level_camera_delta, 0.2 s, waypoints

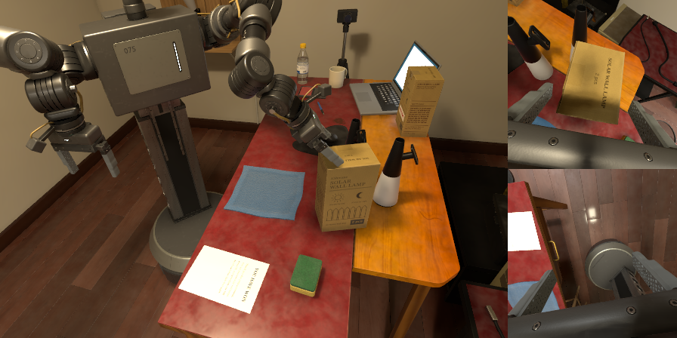R -441 456 596, 0 100 0, -98 0 20, 110. L 163 477 654, 64 77 4, 7 0 -100, 110. Camera 757, -5 63 77, 100 8 0

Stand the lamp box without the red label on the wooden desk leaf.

R502500500500500500500 L524524500500501500500
